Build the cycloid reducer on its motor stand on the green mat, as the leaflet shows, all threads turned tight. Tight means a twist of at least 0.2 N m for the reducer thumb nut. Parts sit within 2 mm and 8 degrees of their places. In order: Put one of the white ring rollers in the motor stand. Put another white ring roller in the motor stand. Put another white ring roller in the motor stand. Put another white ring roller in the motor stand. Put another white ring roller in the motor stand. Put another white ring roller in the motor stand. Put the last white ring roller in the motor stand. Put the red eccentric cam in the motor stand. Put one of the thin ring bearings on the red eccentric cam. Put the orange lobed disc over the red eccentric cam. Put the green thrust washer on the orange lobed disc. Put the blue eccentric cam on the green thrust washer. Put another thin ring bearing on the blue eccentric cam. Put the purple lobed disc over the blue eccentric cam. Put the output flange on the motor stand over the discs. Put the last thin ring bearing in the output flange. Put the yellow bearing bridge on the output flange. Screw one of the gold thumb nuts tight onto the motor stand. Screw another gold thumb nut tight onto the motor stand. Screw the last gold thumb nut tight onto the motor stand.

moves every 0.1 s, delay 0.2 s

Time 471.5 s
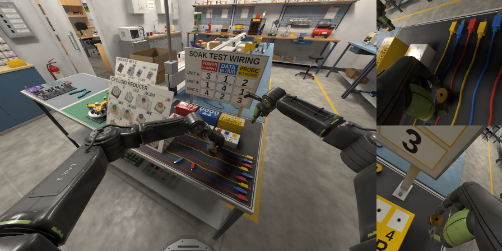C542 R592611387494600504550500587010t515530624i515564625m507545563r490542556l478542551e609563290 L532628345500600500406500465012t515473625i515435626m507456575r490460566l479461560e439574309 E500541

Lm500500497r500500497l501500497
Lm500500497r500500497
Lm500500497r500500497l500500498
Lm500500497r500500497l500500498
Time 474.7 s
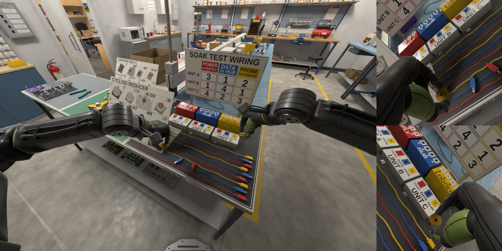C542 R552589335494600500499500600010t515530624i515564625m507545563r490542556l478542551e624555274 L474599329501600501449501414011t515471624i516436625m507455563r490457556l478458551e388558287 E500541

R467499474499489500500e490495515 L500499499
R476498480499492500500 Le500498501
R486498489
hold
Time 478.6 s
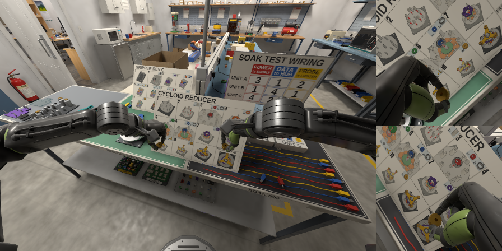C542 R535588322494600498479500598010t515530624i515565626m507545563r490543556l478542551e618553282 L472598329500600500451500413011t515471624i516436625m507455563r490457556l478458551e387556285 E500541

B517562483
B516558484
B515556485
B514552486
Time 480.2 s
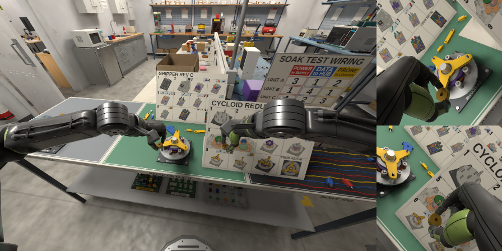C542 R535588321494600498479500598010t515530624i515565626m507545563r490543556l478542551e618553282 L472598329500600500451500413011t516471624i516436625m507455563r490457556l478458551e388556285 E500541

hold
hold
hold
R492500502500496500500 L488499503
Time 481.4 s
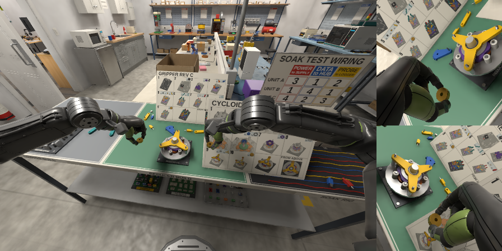C542 R520591327495600496454501589010t515530624i515565626m507545563r490543556l478542551e609555292 L447599337500600500451500413011t516471624i516436625m507455563r490457556l478458551e376558269 E500541

R475504509501486501500 L461506511
R474505508501486500500e481502513 L469505509501499501500e496499491
R475504507500486500500 L478503507e498496496
R476503506500486501500 L489500503e499497498
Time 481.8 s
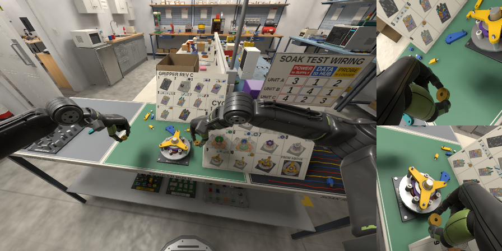C542 R508594331495600495436500577010t515530624i515565626m507545563r490543556l478542551e601558298 L428602343501600500451500413011t516471624i516436625m507455563r490457556l478458551e373559261 E500541

R475503505500486501500 L498499500500500500500e500501500
R475502505500486501500
R475502505500486501500
R476502505500486501500 L501498499
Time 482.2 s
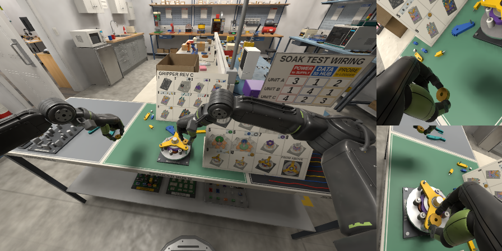C542 R497596334496600494421501561010t515530624i515565626m507545563r490543556l478542551e592559303 L422603345500600500452500412011t516471624i516436625m507455563r490457556l478458551e372558259 E500541

R476502505500486501500t500503499i501494498
R476502504500486501500t500501500
R476502504500486501500t499494504i499503503m500499512r500497510l501497509
R475503505500486501500t499495503i499504503
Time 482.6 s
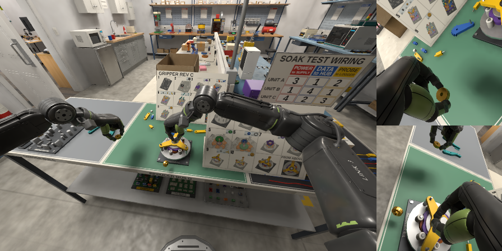C542 R486597337497600493409500542000t516542621i517554623m507545563r490543556l478542551e581561308 L422603345500600500452500412011t516471624i516436625m507455563r490457556l478458551e372558259 E500541

R475505505500487501500t499498502i499502502
R483504503t499503501i500496501
R494501500501498500500t500504500
Rt500504500i501494499
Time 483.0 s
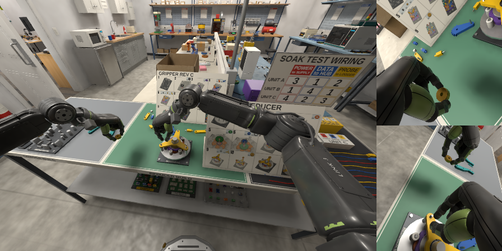C542 R474599339498600492403500523000t515537624i516557626m507544574r490540565l479539559e568564311 L422603345500600500452500412011t516471624i516436625m507455563r490457556l478458551e372558259 E500541

hold
R501499499t501507498i502492497m500500498r500500499l500500499
Rt501512496i502488496m500500497r500500497l501500497
R501498498t501506498i501493498r500500498l501500498
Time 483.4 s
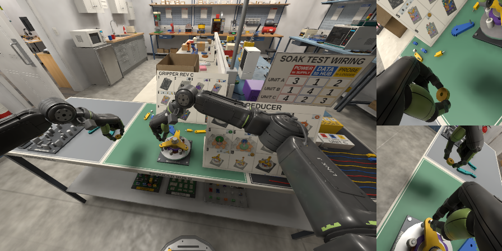C542 R473599340498600492402500521000t515540624i517552626m507544575r490540566l479539560e566564311 L422603345500600500452500412011t516471624i516436625m507455563r490457556l478458551e372558259 E500541

R509491496500501500500t500499499i499501499
R518483493500504500500t500487500i498514501m500500501r500500501l500500501 L503498499
R526483490501510500500t500480500i498525501m500500502r500500502l500500502 L511497502
R530488488502514499500t500481500i499521500 L522496506
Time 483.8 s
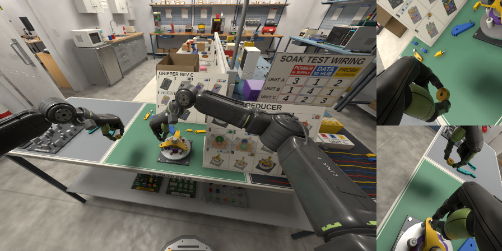C542 R474598339498600492402500521000t515540624i517551625m507544572r490540564l479539557e568563311 L422603345500600500452500412011t516471624i516436625m507455563r490457556l478458551e372558259 E500541

R531492488502516499500t500488500 L534495510
R530494488502517499500r500500501 L543494513
R529496488502517498500 L546493514
R528496488502516498500 L547493514
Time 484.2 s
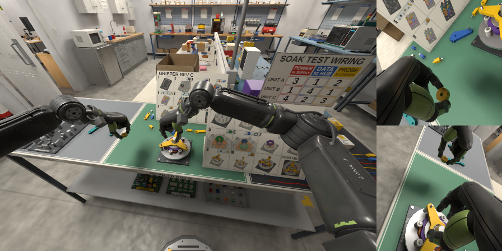C542 R486593335498600495408500540023t515521624i515574625m507544574r490540566l479539559e581560308 L431602348500600500452500412011t516471624i516436625m507455563r490457556l478458551e375558266 E500541

R528496488502517499500e524490489 L548494514e525495536
R528496488501517499500 L549496513
R528496489501517499500 L549497511
R528496489500517499500 L548499509t500488497i501513496
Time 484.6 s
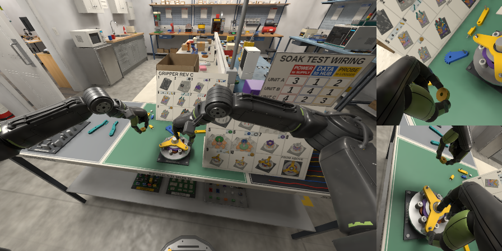C542 R498591330499600499421499562025t515519624i515575625m507544574r490540566l479539559e593556303 L451600355500600500452500412011t516471624i516436625m507455563r490457556l478458551e384558281 E500541

R527496489500517499500 L543500508
R526496490500517499500 L539501507
R526496490500517499500 L537502506
R527496489500516499500 L533504504e525500516
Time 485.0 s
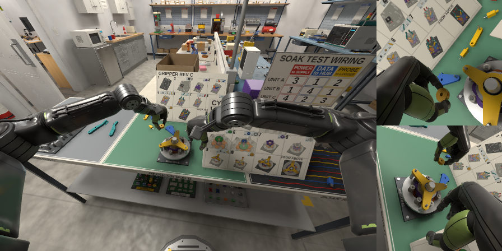C542 R509590326499600500440499580025t515519624i515575625m507544574r490540566l479539559e601554298 L471600360500600500452500412011t515471624i515436625m507455563r490457556l478458551e397557294 E500541

R527495489500517500500 L525507501e520501512
R526495489499517500500 L516508500e511503506
R524496489499516499500 L508505499
R522496491500515499500
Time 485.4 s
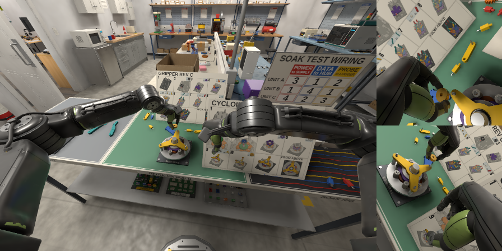C542 R521588322499600501463499593025t515519624i515575625m507544574r490540566l479539559e607552293 L485602362500600500452500412011t515471624i515436625m507455563r490457556l478458551e407557301 E500541

R518497493500512499500
R514497494500509500500
R507498496500505500500
R502499498
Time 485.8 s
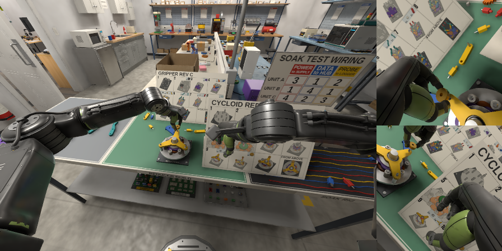C542 R531587318500600500484500599025t515519624i515575625m507544574r490540566l479539559e612550289 L487604362500600500452500412011t515471624i515436625m507455563r490457556l478458551e409558302 E500541

L499499499
hold
hold
hold
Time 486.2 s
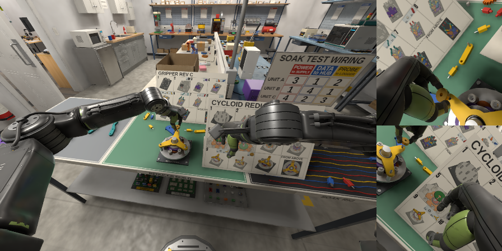C542 R533587317500600500489500599025t515519624i515575625m507544574r490540566l479539559e613550287 L487604362500600500452500412011t515471624i515436625m507455563r490457556l478458551e409558302 E500541

L499501497
L499504496
L499504497
L499502500
L499501501
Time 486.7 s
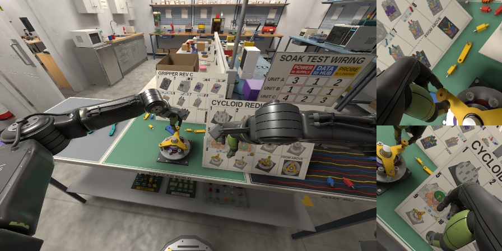C542 R533587317500600500489500599025t515519624i515575625m507544574r490540566l479539559e613550288 L487605362500600500452500412011t515471624i515436625m507455563r490457556l478458551e409559302 E500541

L499501500
L500501499
L500501499
Le502497501
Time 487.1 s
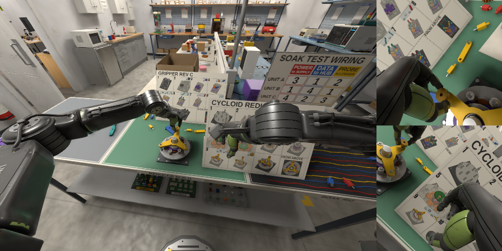C542 R533587317500600500489500599025t515519624i515575625m507544574r490540566l479539559e613550288 L486606362500600500452500412011t515471624i515436625m507455563r490457556l478458551e409559302 E500541

hold
hold
hold
L499499499
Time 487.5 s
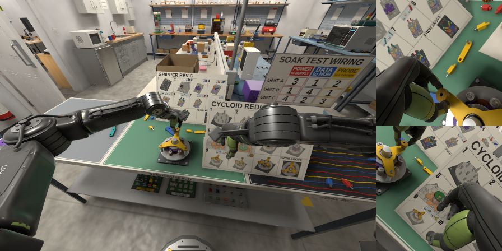C542 R533588317500600500489500599025t515519624i515575625m507544574r490540566l479539559e613551288 L486608362500600500452500412011t515471624i515436625m507455563r490457556l478458551e409560302 E500541

L499500498
L500501498
L500501499
hold
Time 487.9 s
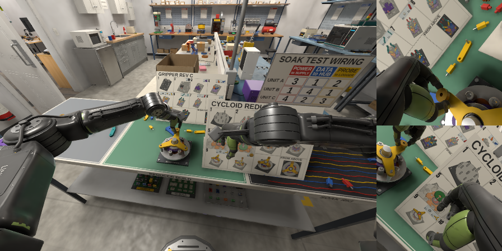C542 R533588317500600500489500599025t515519624i515575625m507544574r490540566l479539559e613551288 L486609362500600500452500412011t515471624i515436625m507455563r490457556l478458551e408560302 E500541

L500500499500502500500
L500500499500516500500e498498499
L500500498500531500500
L500500499500530500500
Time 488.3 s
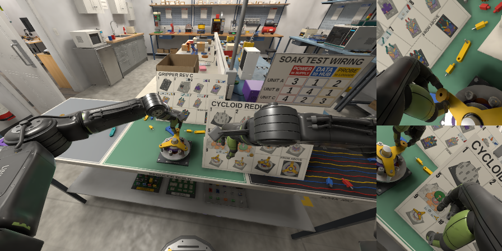C542 R533588317500600500489500599025t515519624i515575625m507544574r490540566l479539559e613551288 L487609362500600500448500414011t514471624i515436625m507455563r490457556l478458551e409561302 E500541

L500499499500516500500
hold
hold
L509499487t501490497i502510497
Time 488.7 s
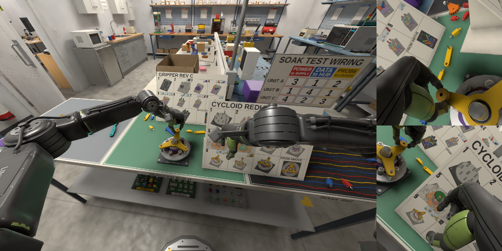C542 R533589317500600500489500599025t515519624i515575625m507544574r490540566l479539559e613551288 L487609362500600500423500436011t515471624i515436625m507455563r490457556l478458551e408562301 E500541

L516499480t500496499i500504499
L514499495t502502500i500498500e509498505
L504498518t500511502i499489502m500501503r500502502l500501502e513496507
L489498526m500502504r500501504
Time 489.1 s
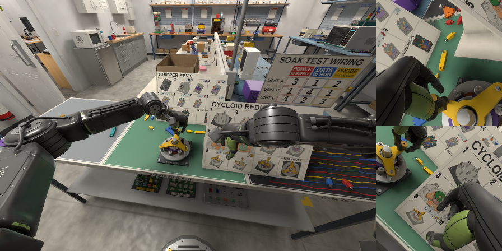C542 R533589317500600500489500599025t515519624i515575625m507544574r490540566l479539559e613551287 L491610358500600500423500436002t515465623i516442623m507455563r490457556l478458551e408562302 E500541

L476499523m500503505r500501503l501503503
L469500510m499500506l501502503
L473500494t488492498r500500502
L492501476t497496499m500500502
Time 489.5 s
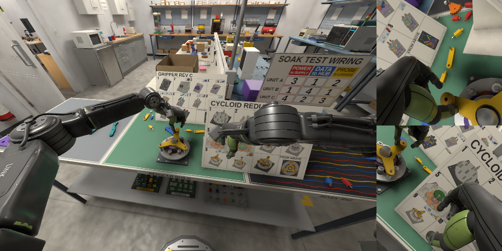C542 R533588318500600501489499599025t515519624i515575625m507544574r490540566l479539559e612551288 L485608367499600500423499436021t520481625i515432625m507458568r490458559l478460554e410560304 E500541

L510498469t499499500m500500502r500500502l501501502
L525497475i500501500m500500502r500500502l500500502
L532499485i502512499m500499503
L521498507t501500500i502509499r500500502l500500502
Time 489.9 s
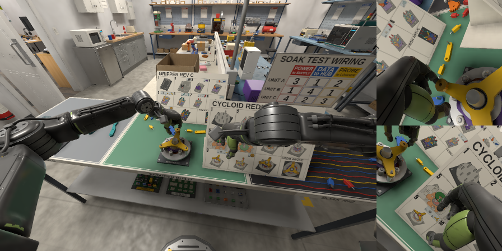C542 R534588317500600500489500599025t515519624i515575625m507544574r490540566l479539559e613551287 L485609358500600501424501436022t514475624i513420626m506457571r490458561l479461556e404560298 E500541

L507498524i500502500r500500502
L489499528l501500502e510499505
L475500522r500500502
L469500509t492495499r500501501
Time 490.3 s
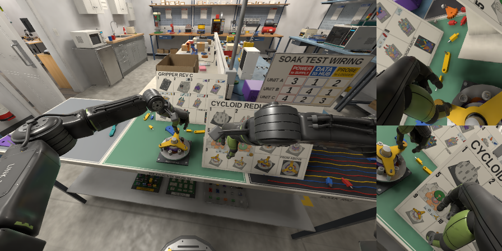C542 R533588318500600500489500599025t515519624i515575625m507544574r490540566l479539559e612551288 L491609363500600499423499436019t519478625i515432625m507456574r490458563l479462558e411561304 E500541

L476500492t490490499r500501501
L493499475t498497500r500501501
L510498469
L524499476t501501500r500501501
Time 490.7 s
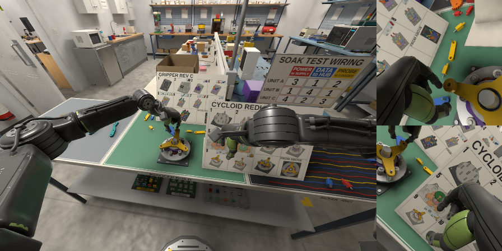C542 R533589317500600500489500599025t515519624i515575625m507544574r490540566l479539559e613551287 L481610363500600500423500436016t514475624i515432625m507456574r490459565l479461559e406562300 E500541

L532499485i502512499e518497511
L521498507i502509499
L507498524i500502500
L489499528
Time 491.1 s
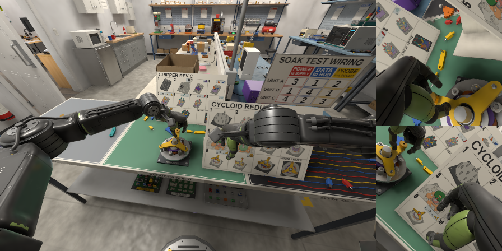C542 R533589317500600500489500599025t515519624i515575625m507544574r490540566l479539559e613551288 L491609357500600500423500436017t515475624i515431625m507456574r490460566l479461559e407561301 E500541

L475500522i499499500
L469500509t492495499i500499500
L476499493t490490499
L494500475t498497500
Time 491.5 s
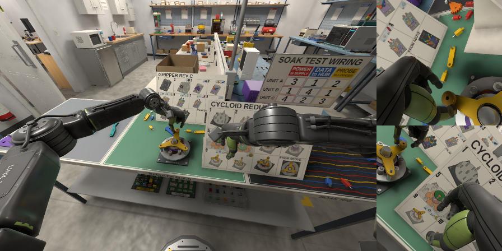C542 R533589318500600500489500599025t515519624i515575625m507544574r490540566l479539559e612551288 L485609367500600500423500436021t518480625i515432625m507456574r490460566l479461559e410562304 E500541

L510499468e491496495
L523499476t501501500e506495504
L530499487i502513499
L520497508i501508499
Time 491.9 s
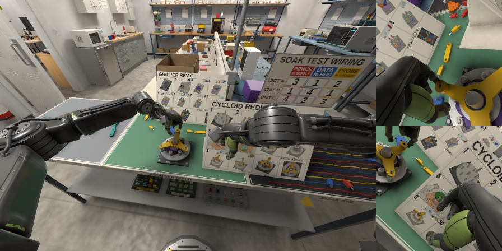C542 R533589317500600500489500599025t515519624i515575625m507544574r490540566l479539559e613551287 L485610358500600501423500436022t514475625i513420626m507456574r490460566l479461559e404561298 E500541

L507498524i500502500
L489499528
L475500522i500499500
L470500509t492494499
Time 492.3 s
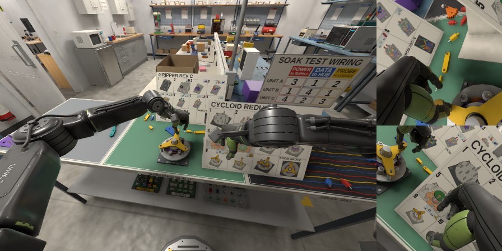C542 R533589318500600500489500599025t515519624i515575625m507544574r490540566l479539559e612551288 L491610363500600499423499436020t519479625i515432625m507456574r490460566l479461559e411561304 E500541

L476500492t492490499
L493500475t499497500
L510498469e491497495
L524498476t501501500e504495503
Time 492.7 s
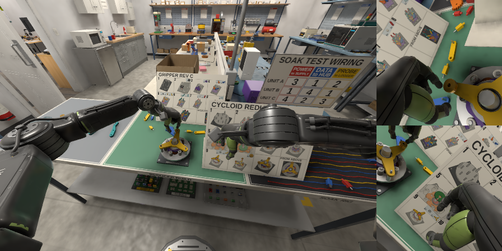C542 R533589317500600500489500599025t515519624i515575625m507544574r490540566l479539559e613551287 L481610363500600500423500436016t514475624i515431625m507456574r490460566l479461559e406562300 E500541

L531499486i503512499
L521497507i501509499
L507498524i500502500
L489500528i499500500
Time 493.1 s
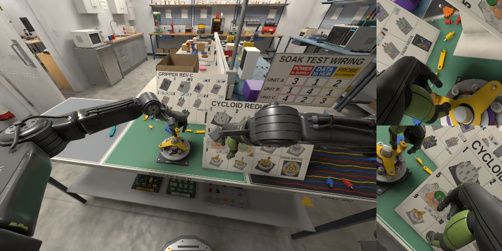C542 R533588317500600500489500599025t515519624i515575625m507544574r490540566l479539559e613551288 L491609357500600500423500436017t515475624i516431625m507456574r490460566l479461559e407560301 E500541

L475500523
L469500509t492494499i500499500
L476499492t491490498
L494500475t498497499e481497489
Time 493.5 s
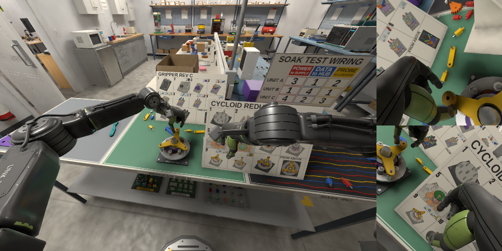C542 R533588318500600500489500599025t515519624i515575625m507544574r490540566l479539559e612551288 L485609367500600500423500436021t518480625i515432625m507456574r490460566l479461559e410561304 E500541

L510499469
L524498476t501501501
L531499486i503512499
L520497508i501508499
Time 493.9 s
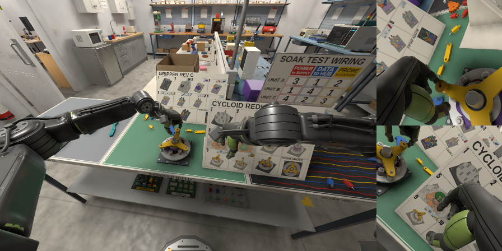C542 R534588317500600500489500599025t515519624i515575625m507544574r490540566l479539559e613551287 L485609358500600501423501436021t514474624i513420626m507456574r490460566l479461559e404560298 E500541

L507498524i500502500
L489500528i499500500
L475500522
L469499509t491494499e486499493
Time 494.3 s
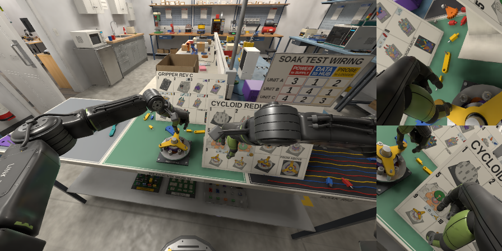C542 R533588318500600500489500599025t515519624i515575625m507544574r490540566l479539559e612551288 L491608363500600499423499436020t519479625i516432625m507456574r490460566l479461559e411561304 E500541

L476499492t490490498
L494501476t498497499
L510500469
L524498476t501501500
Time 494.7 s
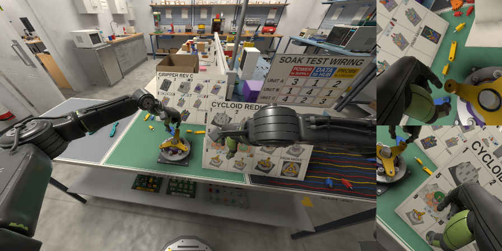C542 R533589317500600500489500599025t515519624i515575625m507544574r490540566l479539559e613551287 L481610363500600500423500436016t514474624i515432625m507456574r490460566l479461559e407562300 E500541

L531498486i502512499
L520497507i502508499
L506498524i500502500
L489500528i500499500
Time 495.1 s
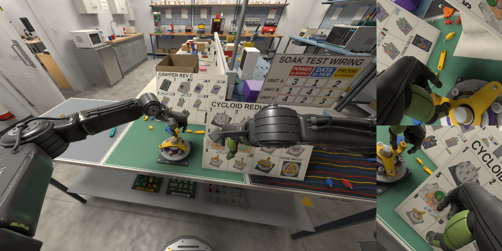C542 R533589317500600500489500599025t515519624i515575625m507544574r490540566l479539559e613551288 L491609357500600500423500436016t515475624i515431625m507456574r490460566l479461559e407562301 E500541

L476500523e499499500
L470500509
L476499493t491490499
L494500476t498497500
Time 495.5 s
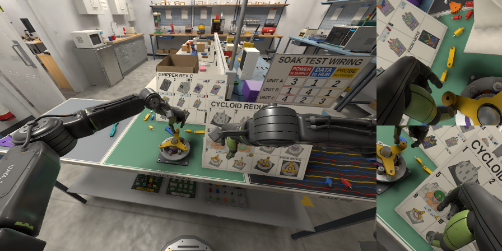C542 R533589318500600500489500599025t515519624i515575625m507544574r490540566l479539559e612551288 L485609367499600500423499436021t518480625i515431625m507456574r490460566l479461559e411562304 E500541

L509498469
L520498480t501501500
L523500493i502512499
L509499507i502510499
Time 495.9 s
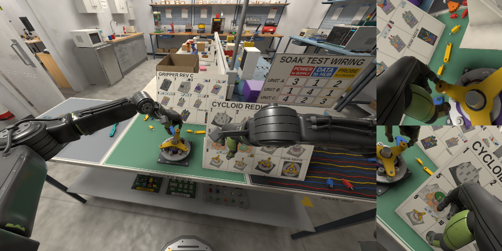C542 R533589317500600500489500599025t515519624i515575625m507544574r490540566l479539559e613551287 L485609358500600501423501436022t514475624i513420626m507456574r490460566l479461559e404561298 E500541

L494500513i500503500
L491500509i499500500
Li499498500
hold
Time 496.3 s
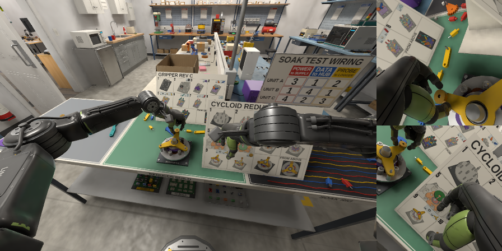C542 R533589317500600500489500599025t515519624i515575625m507544574r490540566l479539559e612551288 L486610362500600500423500436016t515475624i516433625m507456574r490460566l479461559e407562302 E500541

hold
hold
hold
L509498488
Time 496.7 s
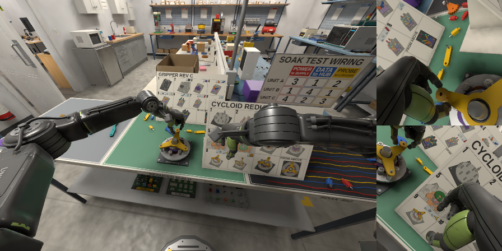C542 R533589317500600500489500599025t515519624i515575625m507544574r490540566l479539559e613551288 L486610362500600500423500436017t515475624i515431625m507456574r490460566l479461559e407562301 E500541

L517498481e503495502
L514498497
L505497519
L490498526
